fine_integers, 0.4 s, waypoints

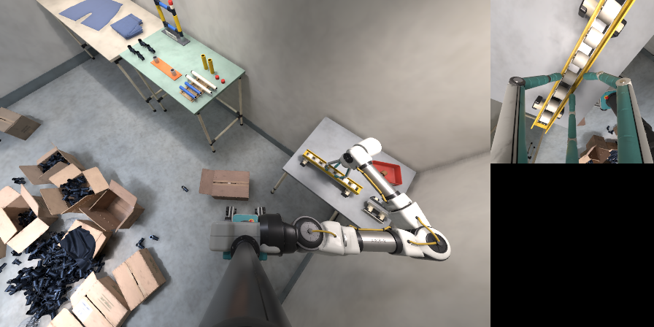R 372 -517 99, 0 0 -100, -77 64 0, 51, tips 0 -31 199, 27 17 200, -28 16 200. Base. Camera 48 -9 1023, 36 1 -93, 2 -100 -1
37195,-51735,9906,-13348,28435,81,5108,0,-3139,19904,2747,1666,19976,-2808,1596,19994,0,0,0

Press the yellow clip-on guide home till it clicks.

36970,-51520,10468,-13347,28420,-2,7506,0,-4300,19905,3717,2155,19943,-3839,2218,19924,22,18,-1
